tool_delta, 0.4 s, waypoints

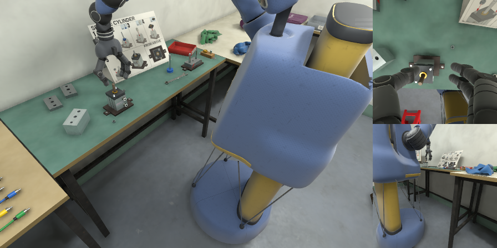R -302 490 799, -1 100 0, 63 1 78, 70, tips 0 -47 175, 15 46 176, -15 45 177. Base. Camera 1420, 3 69 72, 100 -4 0

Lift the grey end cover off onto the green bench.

R471468504500500498501t500500500i500499500m500500500 B500500500
